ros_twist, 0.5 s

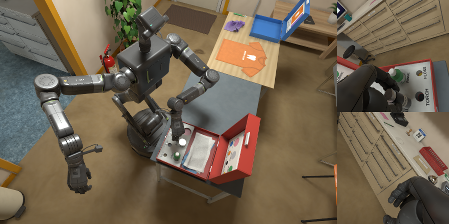R 273 -656 1061, 1 0 -100, 74 -67 0, 24, tips 15 27 124, 21 67 125, 4 66 125, -12 67 122, -28 69 109. L 376 -164 901, 0 1 -100, -77 63 0, 18, tips 15 -29 124, 24 -62 126, 6 -62 125, -10 -42 56, -22 -41 51. Base. Camera 632 -566 1949, -32 41 -85, 76 65 3

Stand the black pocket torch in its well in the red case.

right_twist: {linear: {x: 0.000, y: 0.001, z: 0.001}, angular: {x: 0.00, y: 0.00, z: 0.00}}
right_gripper: {position: 0.024}
right_thumb: {thumb_x: 0.000, thumb_y: 0.000, thumb_z: 0.000}
right_index: {index_x: 0.000, index_y: 0.000, index_z: 0.000}
right_middle: {middle_x: 0.000, middle_y: 0.000, middle_z: 0.000}
right_ring: {ring_x: 0.000, ring_y: 0.000, ring_z: 0.000}
right_little: {little_x: 0.000, little_y: 0.000, little_z: 0.000}
left_twist: {linear: {x: -0.012, y: -0.040, z: -0.049}, angular: {x: 0.00, y: 0.01, z: -0.05}}
left_gripper: {position: 0.003}
left_thumb: {thumb_x: 0.002, thumb_y: -0.001, thumb_z: 0.001}
left_index: {index_x: 0.000, index_y: 0.002, index_z: -0.002}
left_middle: {middle_x: 0.000, middle_y: 0.000, middle_z: 0.000}
left_ring: {ring_x: -0.001, ring_y: -0.002, ring_z: -0.002}
left_little: {little_x: 0.000, little_y: 0.000, little_z: 0.000}
cmd_vel: {linear: {x: 0.000, y: 0.000}, angular: {z: 0.000}}
